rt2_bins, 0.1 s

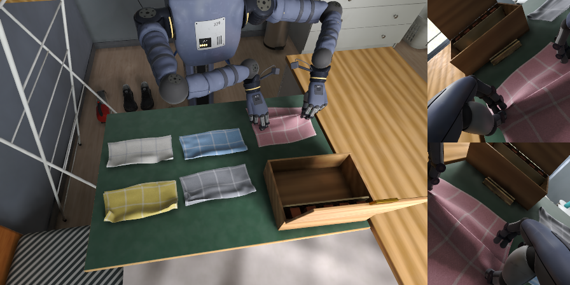R 433 115 24, 2 10 -99, 100 -6 2, 45, tips 15 17 124, 24 77 125, 6 77 125, -10 40 66, -21 39 60. L 470 291 48, -1 -11 -99, -95 30 -3, 0, tips 16 -43 122, 23 -57 124, 6 -56 124, -10 -43 56, -22 -42 51. Base. Camera 998 -274 799, -55 18 -82, 31 95 0

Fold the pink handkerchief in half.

0 128 128 126 128 128 128 133 128 128 128 128 128 128 128 128 128 128 128 128 128 128 128 128 128 128 128 128 128 255 128 128 128 128 128 128 128 128 128 128 128 128 128 128 128 128 128 128
